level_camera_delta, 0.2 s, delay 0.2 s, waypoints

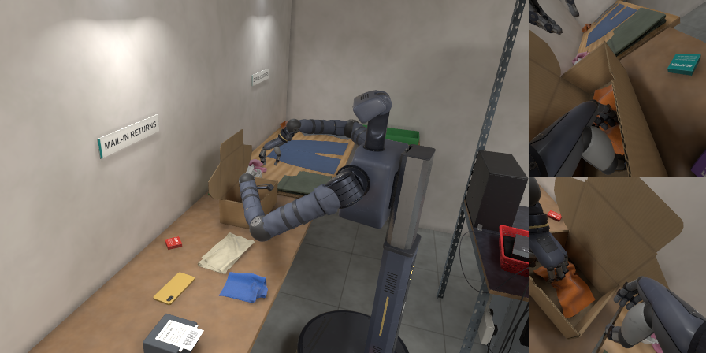R 48 729 1795, -2 100 0, -100 -2 8, 40, tips 15 19 124, 21 75 125, 4 74 125, -12 75 121, -27 76 110. L -30 901 1588, -1 100 -7, -13 -7 -99, 58, tips 15 -10 124, 21 -83 126, 4 -83 125, -13 -84 122, -28 -86 109. Base. Camera 1742, 1 41 91, 100 -3 0

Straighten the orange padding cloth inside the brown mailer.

R500500499500500500499t500500500i500500500m500500500r500500500l500500500 L500511500500500500499t500499500i500501500m500501500r500501500l500500500 B500500500
